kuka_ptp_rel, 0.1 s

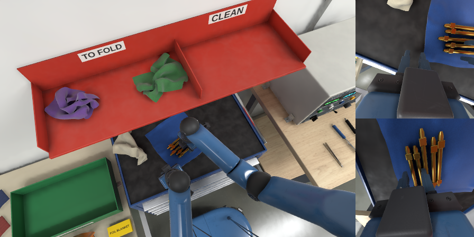R joints -27 25 76 0 -101 -84, 532 10 31, 0 0 -100, 94 34 -1, 34. L joints -18 -8 117 -13 -89 32, 450 145 47, 40 11 -91, 27 -96 1, 26. Torso joints 841. Base. Camera 238 157 991, 42 -14 -90, -37 -93 -2

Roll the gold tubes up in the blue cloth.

R: PTP_REL {A1 0.37, A2 -0.05, A3 0.08, A4 0.00, A5 -0.04, A6 -0.37}
